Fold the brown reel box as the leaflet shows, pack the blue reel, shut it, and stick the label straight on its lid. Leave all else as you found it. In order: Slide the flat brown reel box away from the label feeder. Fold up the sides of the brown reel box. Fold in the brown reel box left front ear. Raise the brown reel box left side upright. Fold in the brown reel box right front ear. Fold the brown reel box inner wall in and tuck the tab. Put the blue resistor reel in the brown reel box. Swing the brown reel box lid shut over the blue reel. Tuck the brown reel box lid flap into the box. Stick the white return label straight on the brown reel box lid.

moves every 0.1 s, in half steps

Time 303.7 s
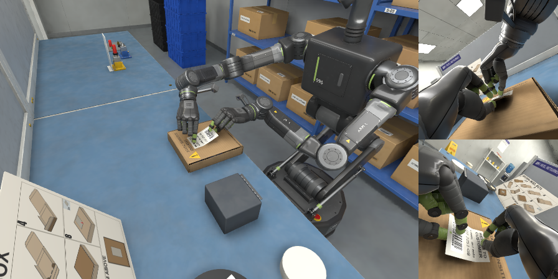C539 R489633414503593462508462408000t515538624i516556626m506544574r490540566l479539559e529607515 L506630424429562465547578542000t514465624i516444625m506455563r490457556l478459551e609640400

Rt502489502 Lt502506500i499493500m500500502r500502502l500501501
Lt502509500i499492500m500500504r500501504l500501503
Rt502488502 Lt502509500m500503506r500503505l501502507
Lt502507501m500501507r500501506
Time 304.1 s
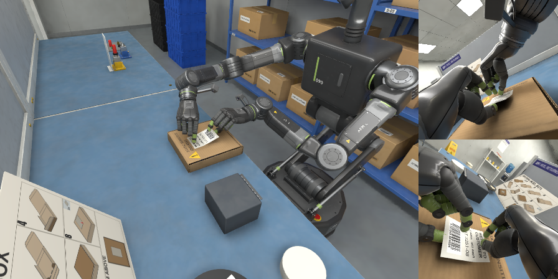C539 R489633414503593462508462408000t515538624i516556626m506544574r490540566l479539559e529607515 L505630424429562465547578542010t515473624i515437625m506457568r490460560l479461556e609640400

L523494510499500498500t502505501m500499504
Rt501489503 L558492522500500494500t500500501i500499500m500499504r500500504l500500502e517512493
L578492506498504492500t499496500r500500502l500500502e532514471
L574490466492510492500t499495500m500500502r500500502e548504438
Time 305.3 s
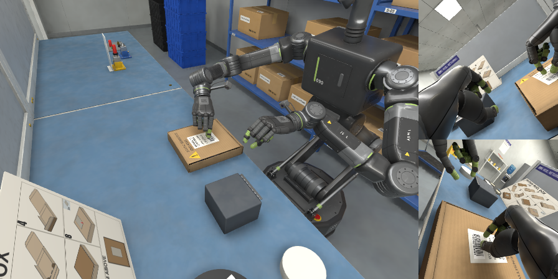C539 R503633421503593462508462408000t515535625i516556626m506544574r490540566l479539559e529611529 L536621394434571474565571527016t515475625i516431625m506457574r490460566l479461560e640629365

R537510521t504491502 L504494493
R522508513
Rt503492502
Rt503493501
hold
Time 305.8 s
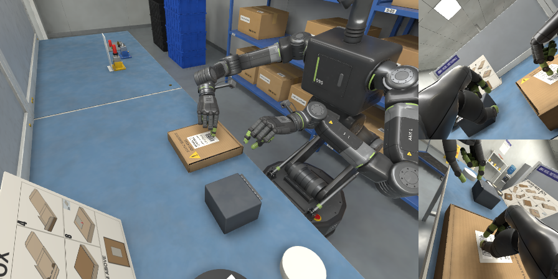C539 R506633423503593462508462408000t515535625i516556626m506544574r490540566l479539559e529611533 L536620394435571474566571527016t515475625i516431625m506457574r490460566l479461560e641628364

Rt503494501
hold
Rt503495501 L501500502
hold
Rt503496501
Rt503496501
Rt503497501
hold
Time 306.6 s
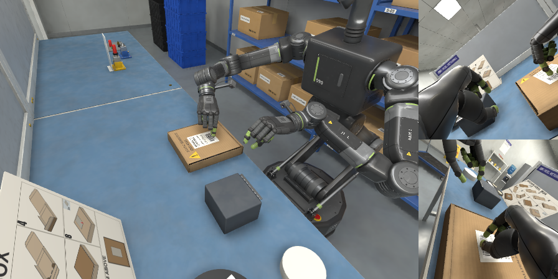C539 R506633423503593462508462408000t515536624i516556626m506544574r490540566l479539559e529611533 L536621394435571473566571527016t515475625i516431625m506457574r490460566l479461560e640629364

R503502505t503496501i500501500 L506496500t500502500i500498500
R501472520500504500500 L533478500502504493500t500508500i500492500
R498440540498508501500t502493501i500503500 L564458500505510488500t500502500i500498500
R496430565496516501500t499493500i499507500 L581446499506512484500t500506500i500495500
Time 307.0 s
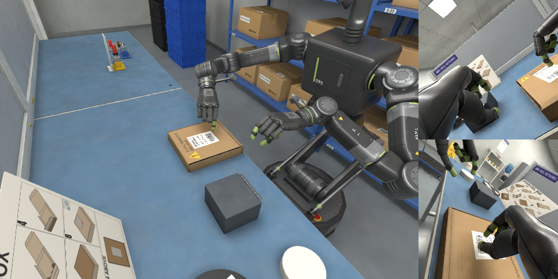C539 R506626428502592462505462408005t518531625i516558626m506544574r490540566l479539559e529609537 L544616394437575478570567526023t515480625i516427625m506457574r490460566l479461560e644625361

R498446585494524502500t497501499i499503500e512472594 L579450502506512484500t500509500i500491500
R497462598492530500500t497498499i499506500 L550468501503508489500t500515500i500485500
R497466600492530500500t498501499i500502500 L521486501t500513500i500488500
R497470600494530500500t500494500i500507500
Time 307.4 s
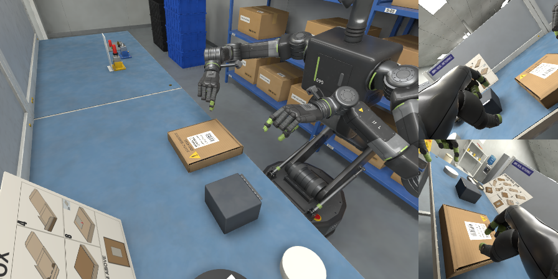C539 R505618445494591458489458410009t515529624i515563625m506544575r490540566l479539559e534604558 L553610395441579482575561523043t515493625i516413626m506457574r490460566l479461560e651617356

R499468598494530502500t500498500i500502500
R500468595494530502500t500494500i500507500
R501466597492530502500t500498500i500502500
R499468598492530502500t500493500i500507500
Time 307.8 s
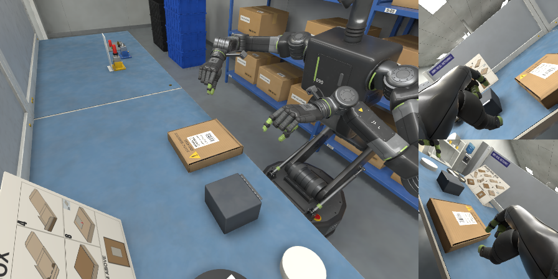C539 R504612465483588456470453417017t515525624i516569626m506544575r490540566l479539559e544598578 L552610395441579482575561523047t515496625i516411625m506457574r490460566l479461560e650617356

R499470591494528502500t500489500i500510500
R501480558496518499500t500485500i500515500
Rt500484500i500516500
hold
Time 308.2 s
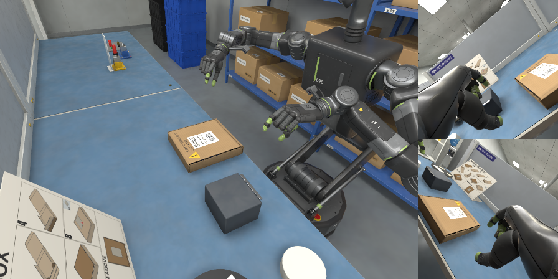C539 R504608478477587455459450424043t515508625i515587626m506544574r490540566l479539559e553591589 L552610395441579482575561523047t515496625i516411625m506457574r490460566l479461560e650617356

hold
hold
L502498501
hold
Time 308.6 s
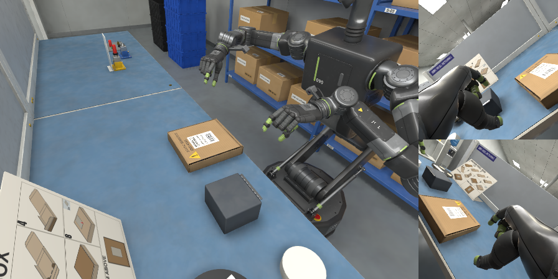C539 R503608477477587456460450423048t515504624i515590626m506544574r490540566l479539559e553592589 L552611395441579482575561523047t515496625i516411625m506457574r490460566l479461560e650617356

hold
hold
hold
hold
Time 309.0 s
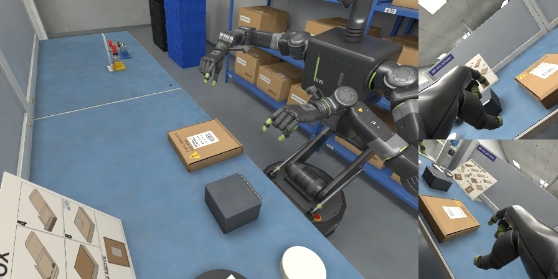C539 R503608477477587456460450423048t515504624i515590626m506544574r490540566l479539559e553592589 L552611395441579482575561523047t515496625i516411625m506457574r490460566l479461560e650618356

done
